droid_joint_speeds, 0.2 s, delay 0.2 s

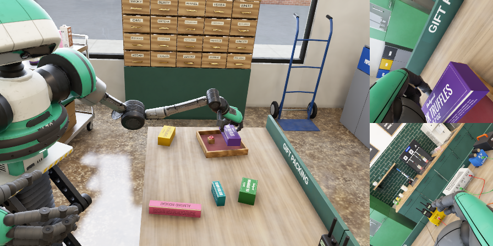R joints 1 40 42 129 -90 67 -109, 418 -301 409, 35 93 -10, 93 -36 -10, 96, tips 15 -12 123, 21 106 124, 4 106 125, -13 107 122, -28 104 102. L joints 32 34 11 74 -2 -74 -2, 522 617 95, -20 40 -90, -89 -45 0, 34, tips 15 -13 124, 16 -78 126, 6 -45 62, -10 -43 56, -22 -42 51. Torso joints 322. Base. Camera 759 -604 769, -31 83 -47, 93 37 5

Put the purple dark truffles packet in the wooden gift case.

[0.00, 0.00, 0.00, 0.00, 0.00, 0.00, 0.00, 0.00, 0.000, 0.000, 0.000, 0.000, 0.000, 0.000, 0.000, 0.000, 0.000, 0.000, 0.000, 0.000, 0.000, 0.000, 0.000, 0.09, 0.00, -0.04, -0.22, -0.06, 0.13, 0.04, 0.81, 0.000, 0.000, 0.000, 0.000, 0.000, 0.000, 0.000, 0.000, 0.000, 0.000, 0.000, 0.000, 0.000, 0.000, 0.000, 0.000, 0.000, 0.000, 0.00]
